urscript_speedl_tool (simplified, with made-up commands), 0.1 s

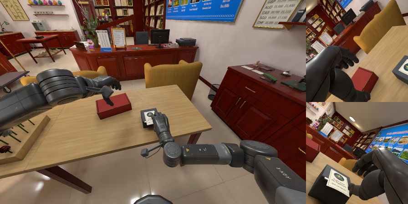R 8 460 378, -17 67 72, -16 -74 65, 26, tips 15 26 125, 21 67 126, 4 67 125, -12 68 122, -28 70 109. L -174 275 377, 8 93 36, -19 37 -91, 71, tips 16 -4 125, 21 -89 125, 4 -89 125, -12 -90 122, -27 -92 108. Base. Head 2 38. Camera 1401, 0 64 77, 100 0 0

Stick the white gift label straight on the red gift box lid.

right: speedl(in_tool([0.000, -0.028, 0.073, 0.00, 0.00, 0.00]), a=5)
right: rq_move(187)
right: set_thumb([0.000, 0.000, 0.000])
right: set_index([0.000, 0.000, 0.000])
right: set_middle([0.000, 0.000, 0.000])
right: set_ring([0.000, 0.000, 0.000])
right: set_little([0.000, 0.000, 0.000])
left: speedl(in_tool([0.000, 0.000, 0.000, 0.00, 0.00, 0.00]), a=5)
left: rq_move(66)
left: set_thumb([0.000, 0.000, 0.000])
left: set_index([0.000, 0.000, 0.000])
left: set_middle([0.000, 0.000, 0.000])
left: set_ring([0.000, 0.000, 0.000])
left: set_little([0.000, 0.000, 0.000])
set_base([0.000, 0.000, 0.00])
set_head([0.00, 0.00])
